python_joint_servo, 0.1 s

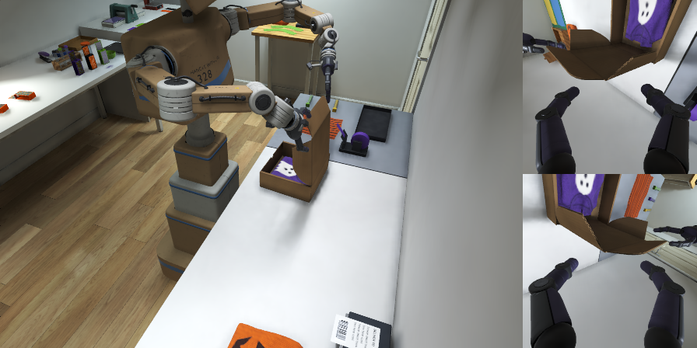R joints 103 41 -105 84 -37 32 53, 517 -144 331, 19 73 -66, -19 68 70, 95, tips 0 -56 146, 0 55 147. L joints 99 47 -100 89 -37 27 65, 512 161 325, 25 -74 -63, -3 64 -77, 94, tips 0 56 146, 0 -55 147. Torso joints 570. Base. Camera 734 -1075 947, -29 71 -64, 93 38 0
right.servo_j([1.796, 0.721, -1.825, 1.461, -0.649, 0.550, 0.931])
right.gripper.move(0.095)
right.move_thumb(0.000, -0.056, 0.146)
right.move_index(0.000, 0.055, 0.147)
left.servo_j([1.728, 0.826, -1.749, 1.558, -0.644, 0.463, 1.131])
left.gripper.move(0.094)
left.move_thumb(0.000, 0.056, 0.146)
left.move_index(0.000, -0.055, 0.147)
torso.move(0.570)
base.move(0.000, 0.000, 0.000)

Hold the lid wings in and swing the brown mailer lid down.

right.servo_j([1.758, 0.708, -1.803, 1.411, -0.643, 0.574, 0.988])
right.move_thumb(0.000, -0.057, 0.146)
right.move_index(0.000, 0.056, 0.147)
left.servo_j([1.726, 0.821, -1.750, 1.548, -0.644, 0.467, 1.127])
left.gripper.move(0.095)
left.move_index(0.000, -0.056, 0.147)
